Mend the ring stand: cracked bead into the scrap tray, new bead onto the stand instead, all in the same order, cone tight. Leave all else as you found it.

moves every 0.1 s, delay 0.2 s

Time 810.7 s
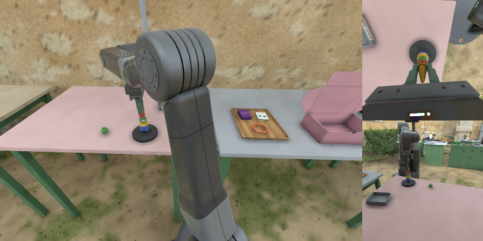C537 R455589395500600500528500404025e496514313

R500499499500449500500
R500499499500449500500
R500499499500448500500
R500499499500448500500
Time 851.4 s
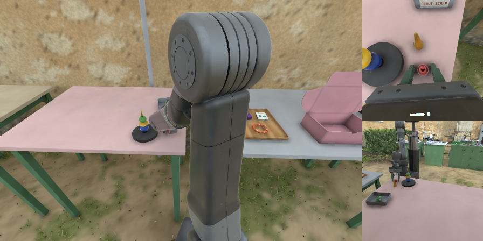C537 R485620399484584552596500529043e510509303

R500500499500500500480
hold
hold
hold
hold
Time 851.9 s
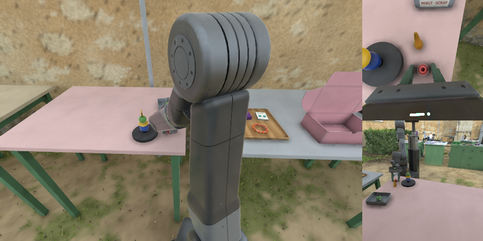C537 R484621399484584552596500529043e510509303

hold
hold
R501499500500500500495
hold
hold
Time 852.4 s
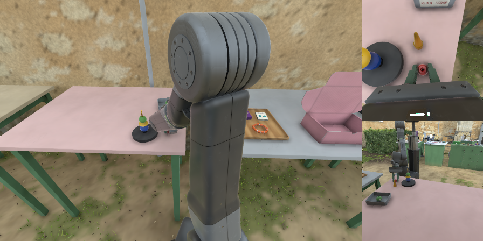C537 R485620399484584552596500529027e510509303

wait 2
R500494499
R500487499
R500476500
R499467500500499500500
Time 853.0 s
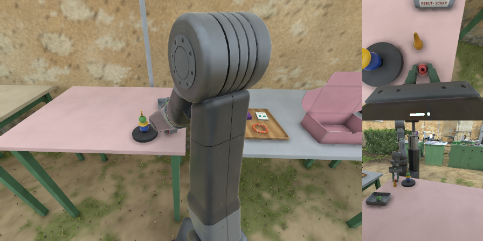C537 R484619399484584552596500529027e511508301

R494463499500498500500
R486463498500497500500
R476465498500495500500
R467468497500493500500
